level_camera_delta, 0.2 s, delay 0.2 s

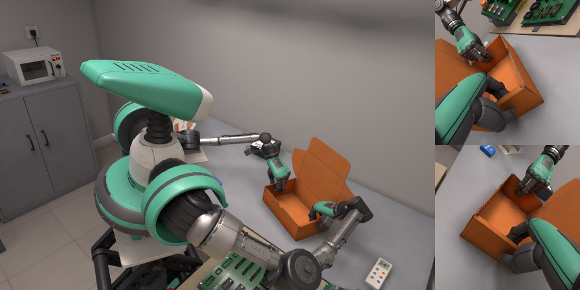R 411 795 727, 2 100 8, -43 -6 90, 4, tips 16 37 124, 23 56 124, 6 56 123, -10 43 55, -22 42 51. L 290 792 918, 11 99 -2, -44 7 90, 4, tips 16 -36 123, 22 -55 123, 6 -55 123, -10 -44 56, -22 -42 51. Base. Camera 843, 3 54 84, 100 -5 0

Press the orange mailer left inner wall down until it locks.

R501502500500500501496t503527487i498488495m500490495r500500500l501500500 L504502501498499500496t501486495i500503499m500506497r500500500l500500501
